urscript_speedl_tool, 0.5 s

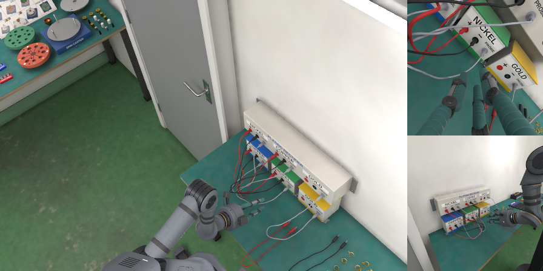R 10 1668 843, 70 47 54, 38 -88 28, 25. Base. Camera 2564, -11 80 59, 99 14 0

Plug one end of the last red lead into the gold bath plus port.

speedl(in_tool([-0.018, -0.023, 0.008, 0.00, 0.00, 0.00]), a=5)
rq_move(206)
set_base([0.000, 0.000, 0.000])
